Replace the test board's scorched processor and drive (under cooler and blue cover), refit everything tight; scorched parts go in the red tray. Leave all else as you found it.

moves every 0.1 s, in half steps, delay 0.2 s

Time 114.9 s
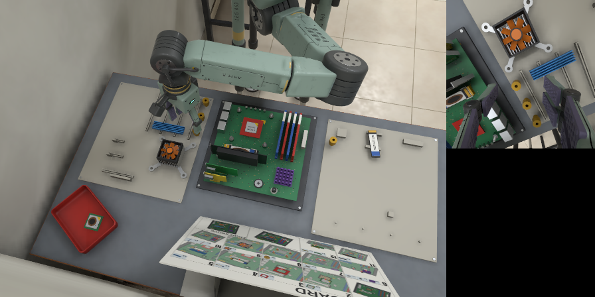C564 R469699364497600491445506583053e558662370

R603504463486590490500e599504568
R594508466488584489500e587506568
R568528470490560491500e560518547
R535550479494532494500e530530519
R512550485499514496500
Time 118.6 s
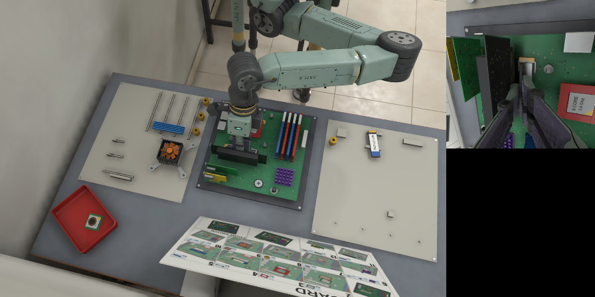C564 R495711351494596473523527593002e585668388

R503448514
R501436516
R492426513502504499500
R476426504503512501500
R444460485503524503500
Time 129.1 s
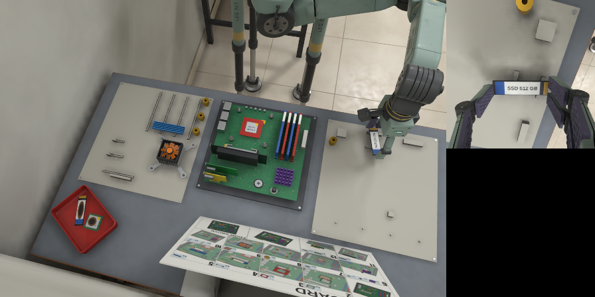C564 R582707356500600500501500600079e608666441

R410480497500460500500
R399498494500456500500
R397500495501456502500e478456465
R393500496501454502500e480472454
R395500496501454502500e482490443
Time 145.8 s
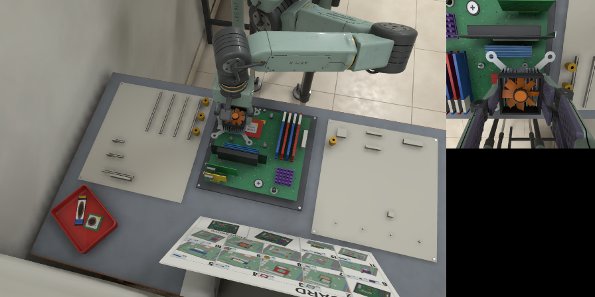C564 R498698368499600500403500524055e583660389

R516508505
hold
hold
hold
R500504500
R499512503
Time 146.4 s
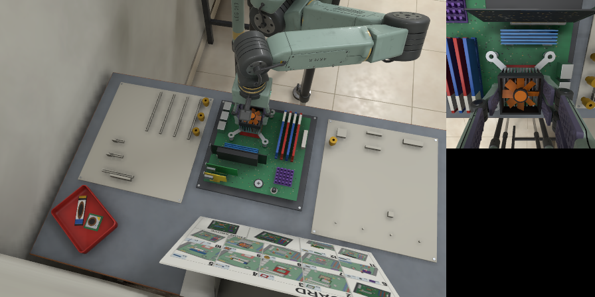C564 R503701369500600500403500524055e587659394

R499516503
R500516500
R500514500
R500510500
hold
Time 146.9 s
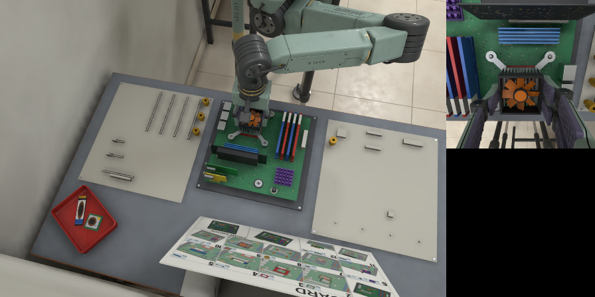C564 R503705369500600500403500524055e588661394

hold
R500502500500500500511
hold
hold
hold
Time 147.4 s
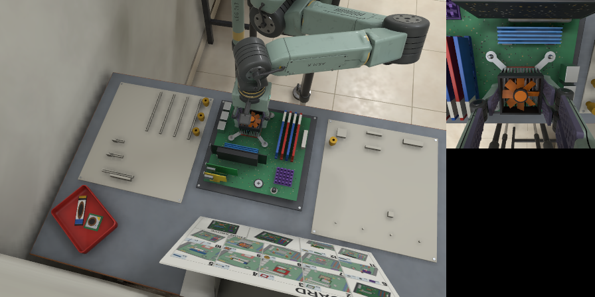C564 R502705369500600500403500524061e588661394

hold
hold
R500482500
R502460499
R509432497500502500500
R521420495500506500460
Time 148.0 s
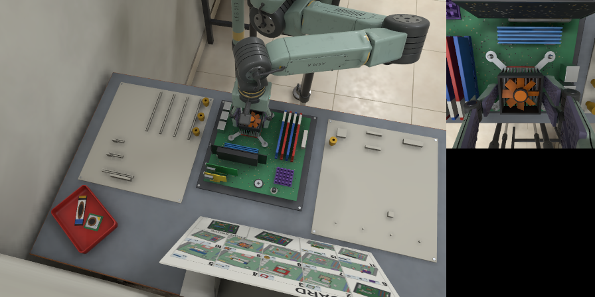C564 R503701369500600500403500524066e587659394

R554440490500514500500e521486537
R583472482500524500500e542500560
R599504479500528500500e549506574
R599526479499528498500e548510579
R601536480499528498500e541514577
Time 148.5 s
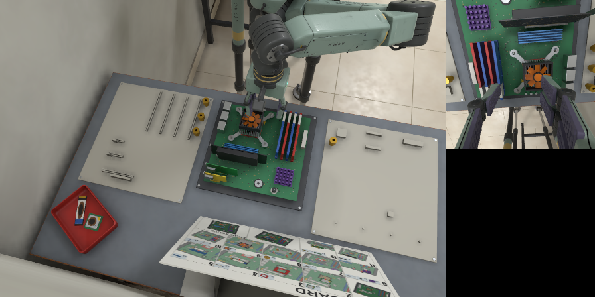C564 R516689366499600500407499537051e595657407

R599534479500528500500e533510573
R600534478500528500500e527502573
R597534480499526498500e521506561
R585538484499524498500e519524542
R571542484499520498500e514518535
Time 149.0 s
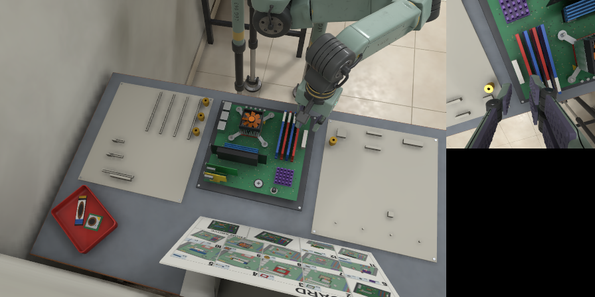C564 R544698361499600500420499560026e604660426

R541536490499512498500e505496528
R516528497e501494516
R502516499e500496506
Re501500502
hold
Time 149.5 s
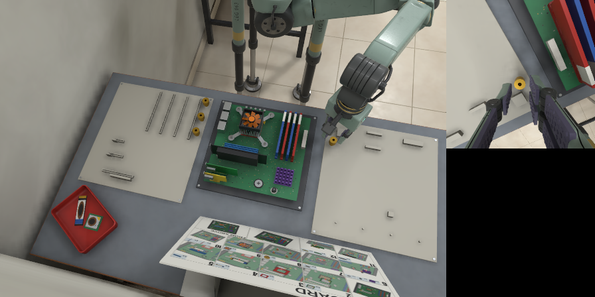C564 R556707358500600501428500569026e606662432

hold
hold
hold
R502512499
R502522499
R502524499
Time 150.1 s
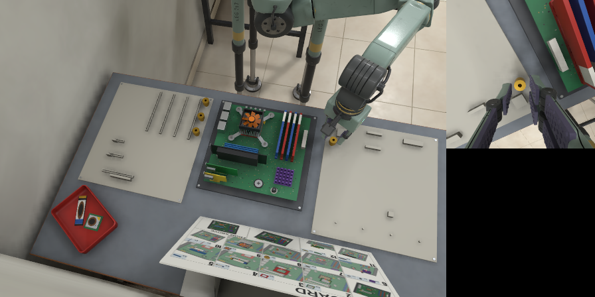C564 R556709358500600500428500569026e606662432

R502520499
R500514500
hold
R500500500
R500500500500500500474
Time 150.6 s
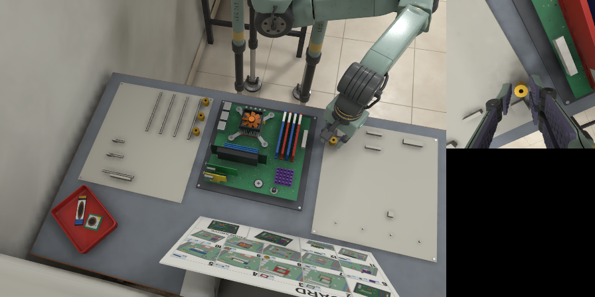C564 R557713358500600500428500569026e606664432

hold
hold
hold
hold
hold
hold
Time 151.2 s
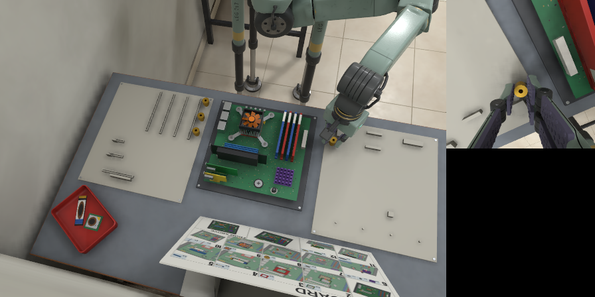C564 R557713358500600500428500569018e606664432

hold
hold
hold
R500482500
R498462501
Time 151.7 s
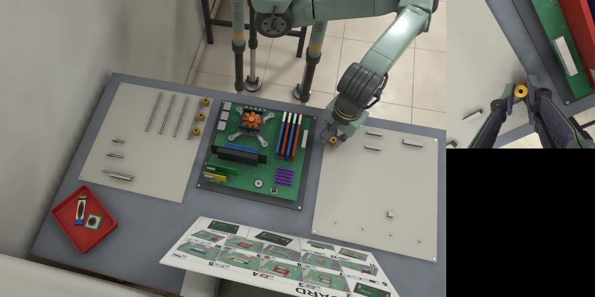C564 R557713358500600500428500569017e606664432

R486440507
R468430517
R438448530
R415472542
R405486545
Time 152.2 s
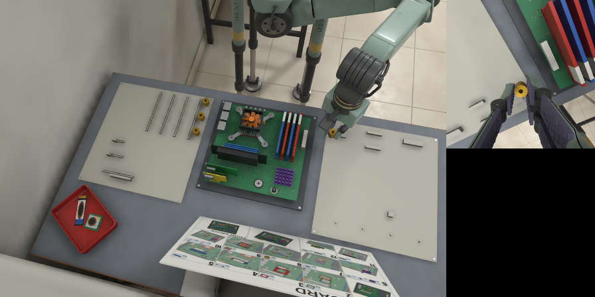C564 R551700360500600500428500569017e604656431

R402486548e486484467
R405486545e486496452
R409492544e484504442
R426512536e488518441
R446532527e493518456
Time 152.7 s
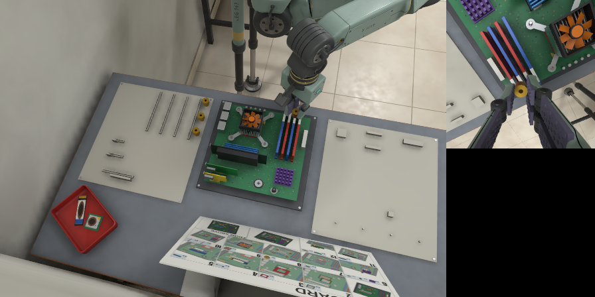C564 R524695374501600500428501569017e599651421

R471538514
R491532503
R500518500
hold
hold
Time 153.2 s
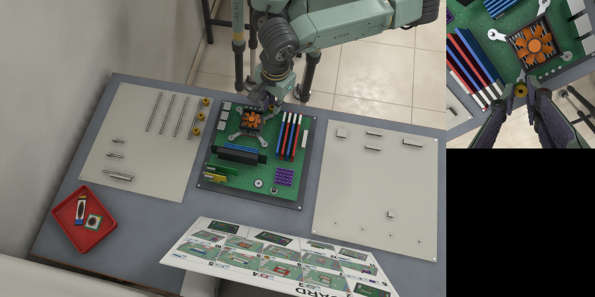C564 R517702378500600500428500569017e598655414

R500504500
R500510500
R500512500
R500510500498506501500
R500506500498528501500
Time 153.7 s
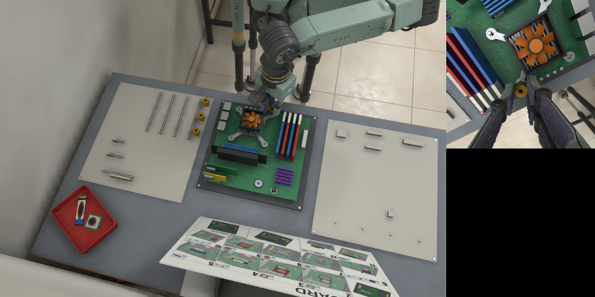C564 R517704378500600500428500569017e598655414

R500502500500552500500
R500502500500570500500
R500502500500574500500e501534478
R500500500500548500500e499512492
R500500500500518500500
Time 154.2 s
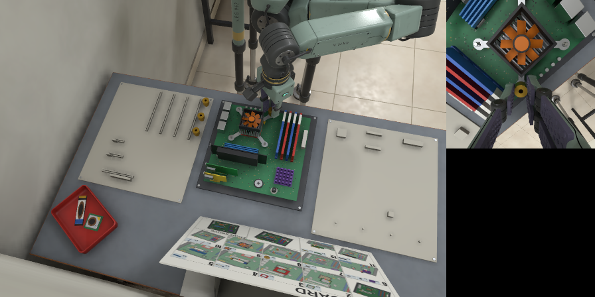C564 R517705378500600500462500592017e599663410

hold
hold
R500500500500500500510
R500500500500500500505
hold
